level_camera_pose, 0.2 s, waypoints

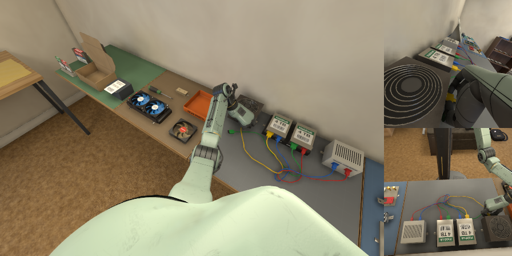R 294 708 556, 21 96 19, 76 -4 -65, 7, tips 18 38 128, 23 74 132, 8 54 76, -13 52 67. Base. Head -42 54. Camera 743, 0 80 59, 100 0 0
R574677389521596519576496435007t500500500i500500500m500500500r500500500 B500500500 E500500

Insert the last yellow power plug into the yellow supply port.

R574677390520596520576498435000t507518491i505477486
